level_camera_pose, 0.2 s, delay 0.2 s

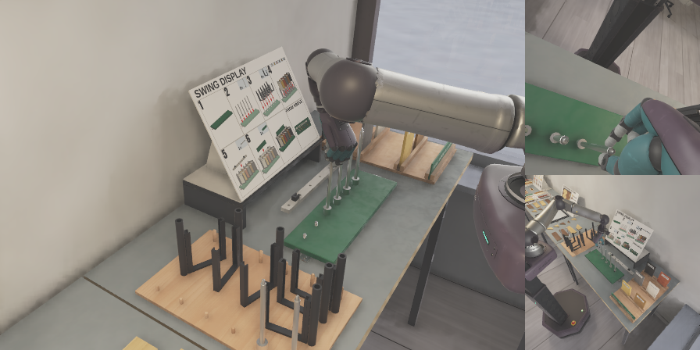R 181 600 1037, -19 95 24, 61 31 -73, 2, tips 16 34 125, 16 57 125, 6 45 62, -10 43 56, -22 42 51. Base. Camera 773, 1 53 85, 100 -1 0
R545650509481595524561531427002t500500500i500500500m500500500r500500500l500500500 B500500500

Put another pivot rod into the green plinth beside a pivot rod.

R545650509480595524561531427014t500492500i499511500m500499506r500498505l500498505
